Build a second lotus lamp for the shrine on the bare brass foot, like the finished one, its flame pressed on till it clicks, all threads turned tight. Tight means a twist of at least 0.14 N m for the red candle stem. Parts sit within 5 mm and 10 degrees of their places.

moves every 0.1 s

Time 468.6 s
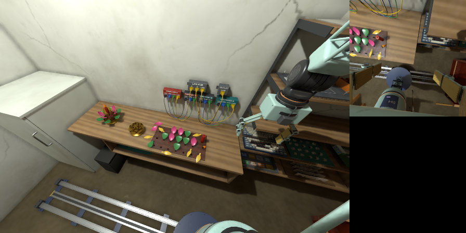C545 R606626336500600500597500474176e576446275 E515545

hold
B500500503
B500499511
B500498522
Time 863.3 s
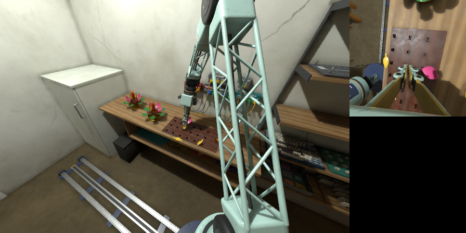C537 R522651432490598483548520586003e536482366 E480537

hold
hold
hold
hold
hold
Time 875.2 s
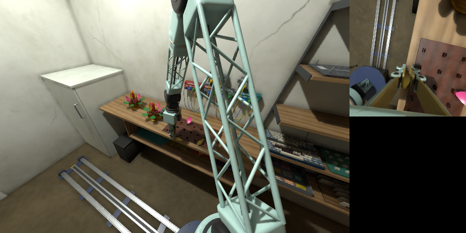C537 R497664410500600500543500590010e514476355 E480537

hold
hold
hold
R500494500
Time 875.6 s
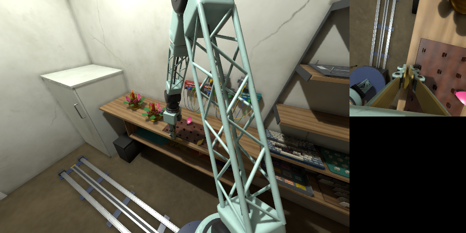C537 R497664410500600500543500590008e514476355 E480537

R500487502
R498480508500497500500
R496479516500492500500
R495482524499483500500
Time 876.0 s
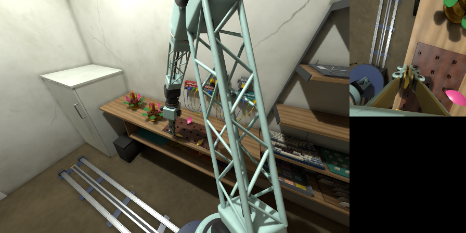C537 R496656414500600500535500594008e515473351 E480537

R494487531500475500500
R493493534500468500500
R493496534500464500500
R494498535500462500500
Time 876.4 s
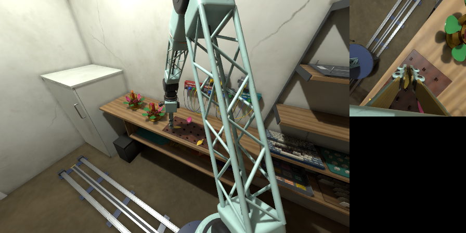C537 R493653428500600499489501599008e515477355 E480537

R494498535501461500500
R495499535501461500500
R495499536501462500500
R496499536501462501500
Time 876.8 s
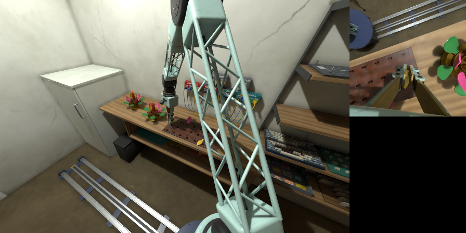C537 R491652442501600498439502579008e514483363 E480537

R496499536501462501500
R496500536502462501500
R496502537502463501500
R496505536502468501500
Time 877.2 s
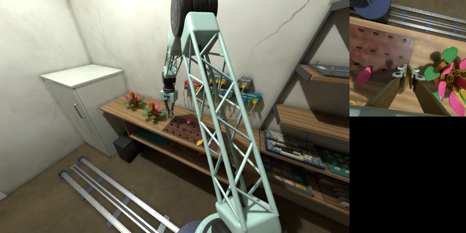C537 R490652457500600499407501536008e513490371 E480537

R496510535501474500500
R496516527501483500500
R498520517502491500500
R500518508
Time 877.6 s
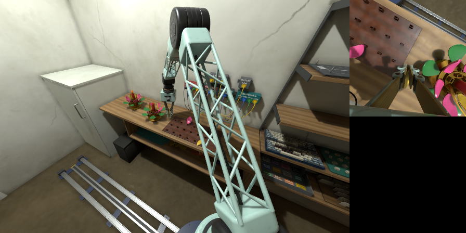C537 R488659467501600498401501515008e512500379 E480537

R500514503
R500509500501500501500
R500505499
R500503500501500500500
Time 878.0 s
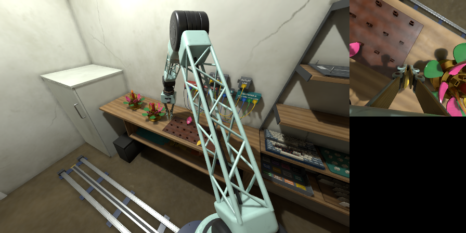C537 R488662467500600499401500515008e512502381 E480537

hold
hold
hold
R500499499500500500510
hold
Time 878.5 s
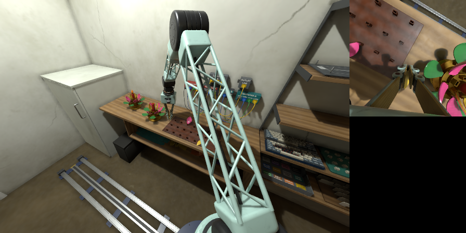C537 R488662467500600500401500515008e512502380 E480537

R500500500
hold
hold
hold
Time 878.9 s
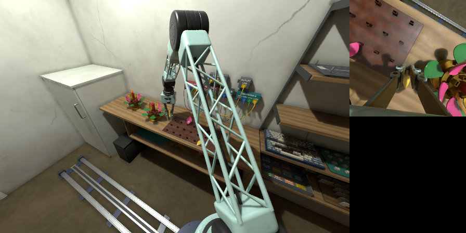C537 R488662467500600500401500515018e512502380 E480537

R500493500
R500486500
R500478500
R500478501500500500518
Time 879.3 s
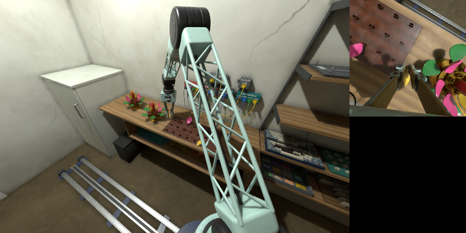C537 R488657467500600500401500515018e512499378 E480537

R501482505
R502490511
R502498518
R502503521
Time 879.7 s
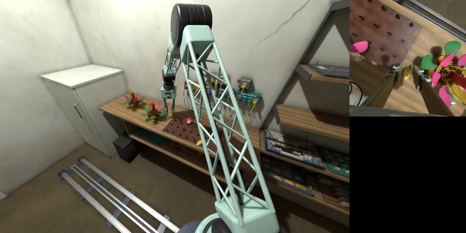C537 R489652471500600500401500515036e513499379 E480537

R502507516
R501508507
R500506501
R500504500
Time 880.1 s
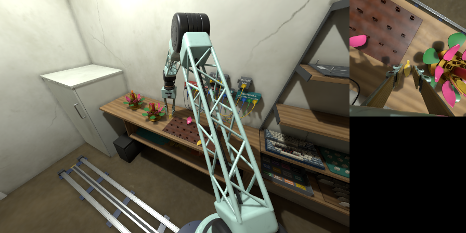C537 R489655476500600499401500515036e513503382 E480537

R500502500
hold
hold
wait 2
R500502500500499500500
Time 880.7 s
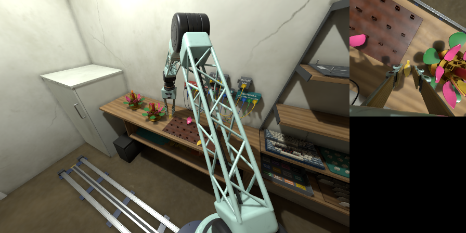C537 R489656476500600500401500515036e513503382 E480537

R500505500
R500511500
R500515500
R500515500
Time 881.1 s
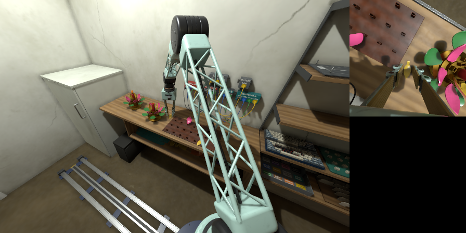C537 R489659476500600500401500514036e513505383 E480537

R500512500
R500509500
R500508500
R500505500
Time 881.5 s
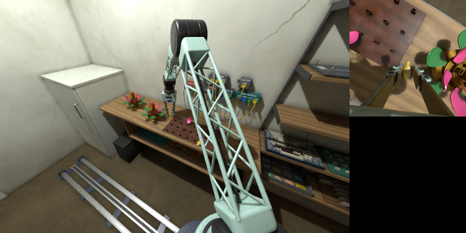C537 R489664476500600500401500514036e512507385 E480537

hold
hold
hold
R500501500500500500490
R500501500500500500490
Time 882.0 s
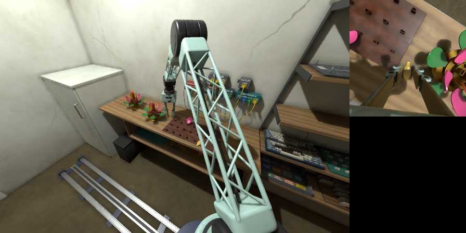C537 R489664476500600500401500514036e512507385 E480537

R500501500500500500490
hold
R500501500500500500491
hold
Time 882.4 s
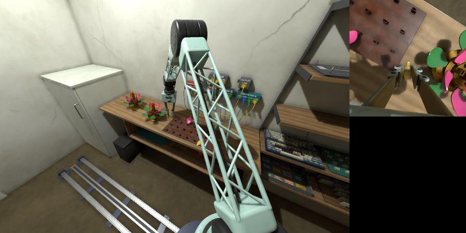C537 R489664476500600500401500514027e512507385 E480537

hold
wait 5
R500500500500500500509
hold
hold
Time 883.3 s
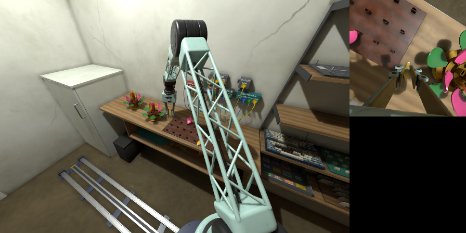C537 R489664476500600500401500514024e512507385 E480537

hold
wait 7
R500493500
R500484500
R499467500500499500500
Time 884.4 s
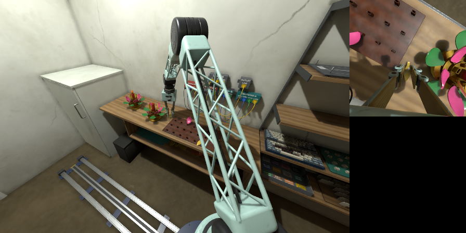C537 R489660476500600500401500514024e513506384 E480537

R498455499500498500500
R496446498499497500500
R493446497499496500500
R490450496499496500500
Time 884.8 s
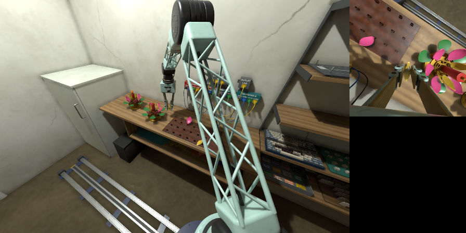C537 R487639475500600501400499509024e514496376 E480537

R487453495499496499500
R483461493499496499500
R479466492499497500500
R475474490499497500500
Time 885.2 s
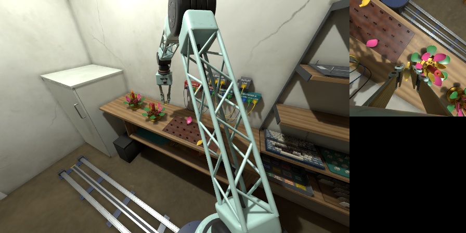C537 R480623472500600501400500505024e511489369 E480537

R472481489499497500500
R466489487499496500500
R461495484499496500500
R456500482500497501500
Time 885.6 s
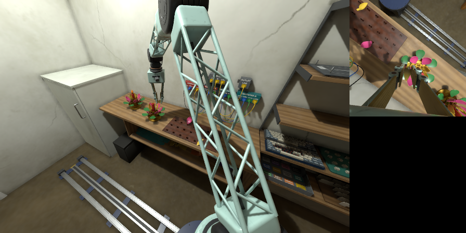C537 R466618466501600500400501499024e505487365 E480537

R455504482500497501500
R465508486
R478512492
R492514497
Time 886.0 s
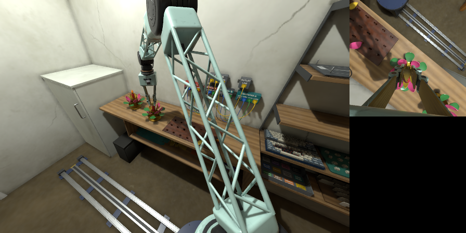C537 R453622461501600500400501497024e497488363 E480537

R497515499
R500515500
R500514501
R500513503
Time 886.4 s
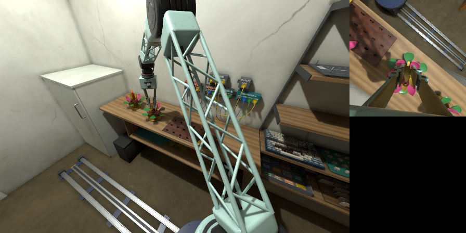C537 R453628461500600500400500497024e496490364 E480537

R500512505
R500511508
R500510509
R500507510
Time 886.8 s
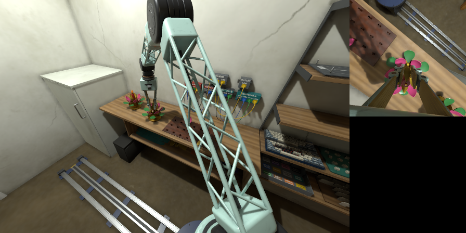C537 R452632464500600499400500497024e495494368 E480537

R500505510
R500503508
R500503505501500500500
R500501502503499500500
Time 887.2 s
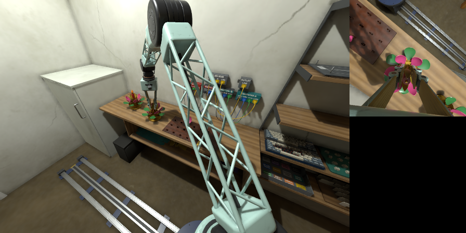C537 R452633467500600500400500497024e495497370 E480537

R500500500506499500500
R500500497512498500500
R501501495517497500500
R501501494521496500500
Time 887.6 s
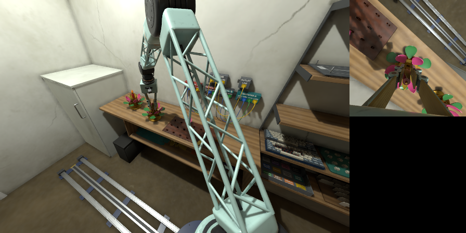C537 R453634466499598517400501494024e496489363 E480537

R501501494522496499500
R500501494520497499500
R500502495516497499500
R499502496512497500500
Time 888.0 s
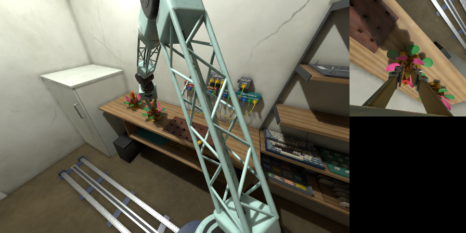C537 R453635464499591542401504489024e495480351 E480537

R500502497510498500500
R500500497508499500500
R500500498507499500500
R500501498505499500500
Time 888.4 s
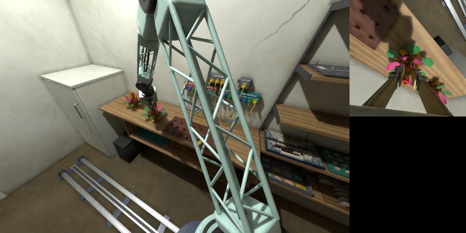C537 R453635463497585552401504488024e495477348 E480537

R499501499503499500500
hold
hold
hold
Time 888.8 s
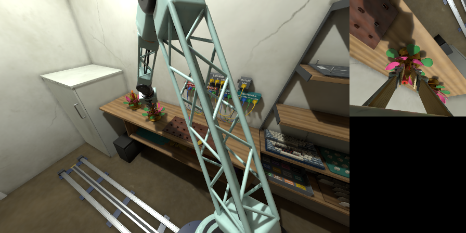C537 R453635463497584554401505487024e494477347 E480537

hold
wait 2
R501498495
R501495491
R501489487
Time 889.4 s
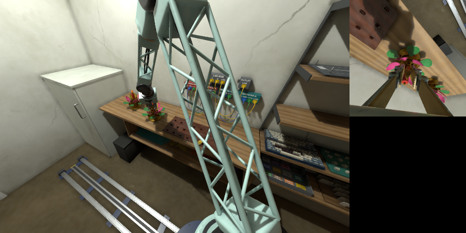C537 R453634461497584554401504487024e495476346 E480537

R502486485500501500500
R506481481499503500500
R510480478498504499500
R515483477498506499500
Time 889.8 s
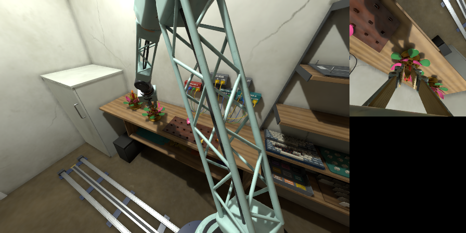C537 R456626453499584554401504491024e497470338 E480537

R519488477497507500500
R525495478497509500500
R529500480497510500500
R533506481497512499500
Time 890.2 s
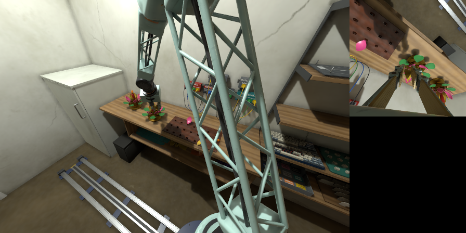C537 R466624444504586551400503503024e502465332 E480537

R537510482497512499500
R541516483497513499500
R546520484497515499500
R549525483498516499500
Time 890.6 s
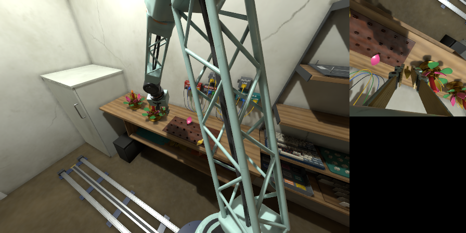C537 R483631437513587547402503522024e505464332 E480537

R549526482498516499500
R545528485499514499500
R539530487499511499500
R528531491499507499500
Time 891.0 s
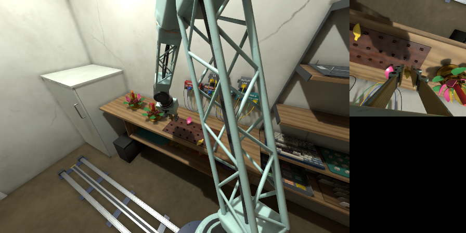C537 R501642431521588543408503538024e508466337 E480537

R517528494500504499500
R507521497
R502515499
R500508499
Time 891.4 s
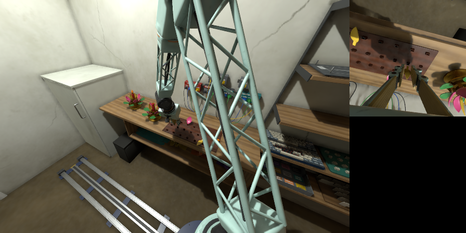C537 R503650430522587543408504540024e506471344 E480537

R500505500
hold
hold
hold
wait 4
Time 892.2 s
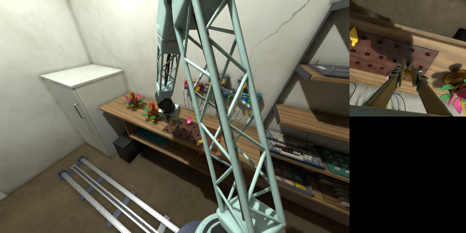C537 R504651430522588543408504540024e506471345 E480537

R501501500499498500500
R501501499498496500500
R501501499498494500500
R501500499498492500500
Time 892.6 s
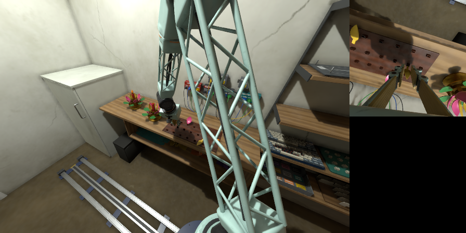C537 R504651430520588542406505534024e507471345 E480537

R501501500498494501500
R500502500499497501500
R500504501
R500505500
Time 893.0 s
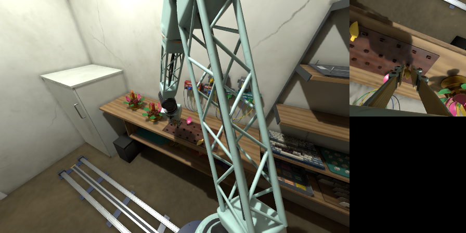C537 R504652430517589542405505530024e509471345 E480537

R500506500
R500506500
R500506500
R500505500
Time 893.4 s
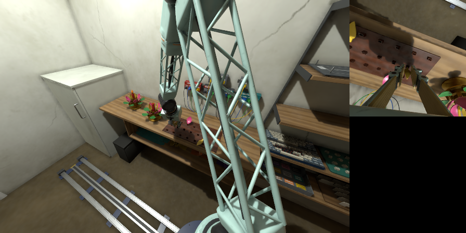C537 R504655430518589542405505530024e508472347 E480537

R500504500
hold
hold
hold
R500500500500500500510
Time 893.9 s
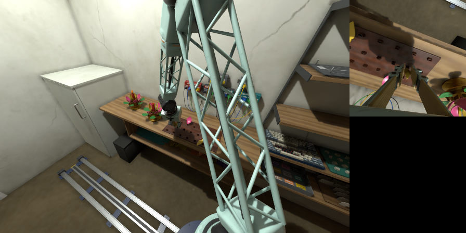C537 R504655430517589542405505530024e508473348 E480537

R500500500500500500509
hold
hold
hold
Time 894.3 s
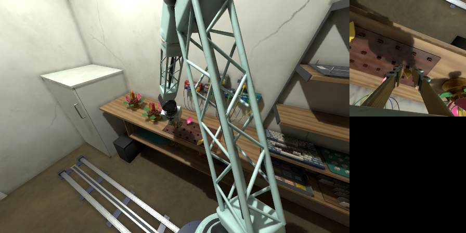C537 R504655430517589542405505530033e508473348 E480537

hold
hold
hold
R499495497
R498490495
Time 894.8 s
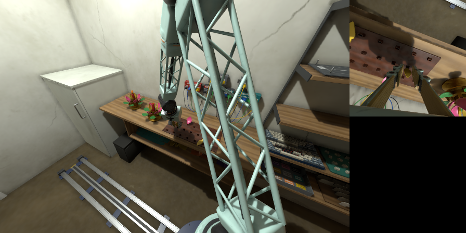C537 R504655429518589542405505530033e508473347 E480537

R498486495500501500500
R499488497500504502500
R499487497500510505500
R499485498500517509480
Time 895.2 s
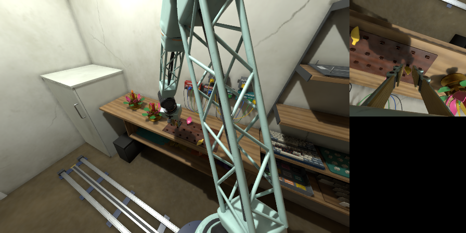C537 R503650428517589541407501536033e509469342 E480537

R499483498500525512500
R499484499500530514500
R499484499500533515500
R500483499500534515500
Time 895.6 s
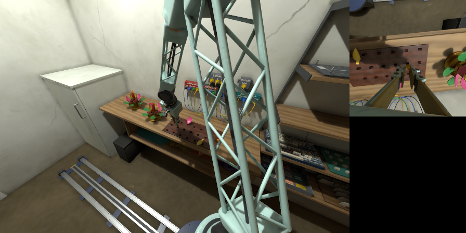C537 R503642427516592535430485570013e513465338 E480537

R500484499499534514500
R499484499499534513500
R499484500499534512500
R499485500499534511500
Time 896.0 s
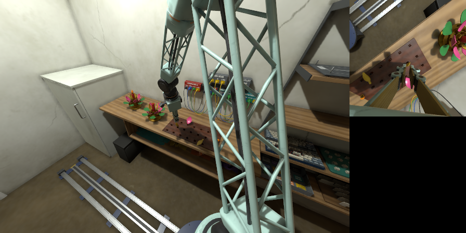C537 R503635427513595528475476594013e517463334 E480537

R499488502499531510500
R499492504499528509500
R501502504499527508500
R501511505499528508500
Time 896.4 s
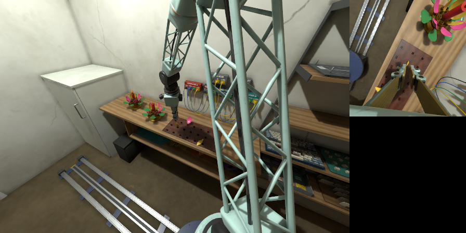C537 R502632428511597522520477595013e518463335 E480537

R502518504499525506500
R502518504499520505500
R501515503499511503500
R501512502500504501500
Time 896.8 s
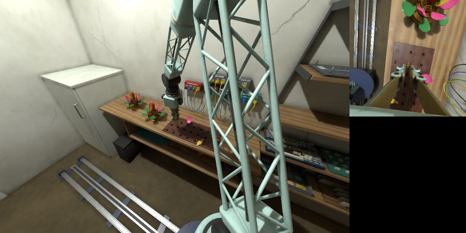C537 R503639430509598517548481586013e518467342 E480537

R500507500
R500504500
R500502501500500500500
hold
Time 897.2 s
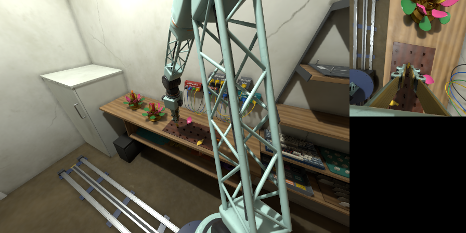C537 R503641430510598517548481585013e518468344 E480537

R500500500
hold
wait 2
R501502500
R501506501
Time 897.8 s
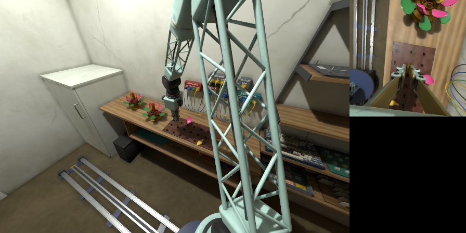C537 R503642430510598517548481585013e518468344 E480537

R502512502
R502516503
R502516503
R501513503
